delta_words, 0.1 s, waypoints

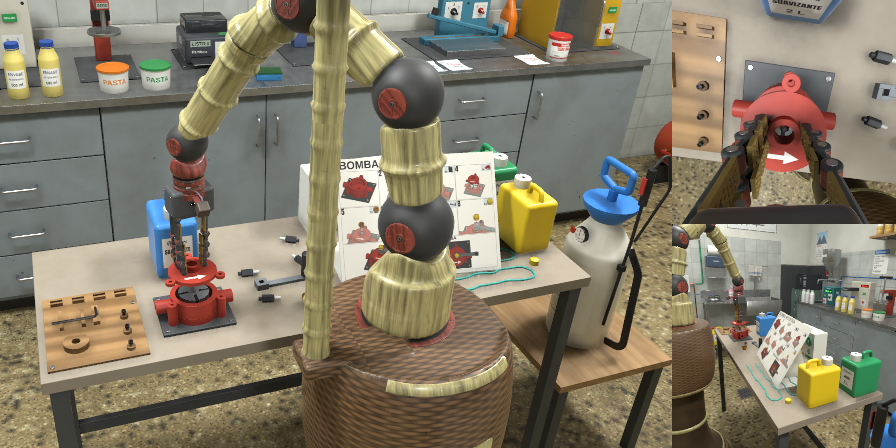R -260 877 1343, -1 100 0, 85 1 53, 36. Base. Camera 1012, 3 50 87, 100 -6 0

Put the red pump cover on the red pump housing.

R down 35 tipaway 0 close 8 B500500500
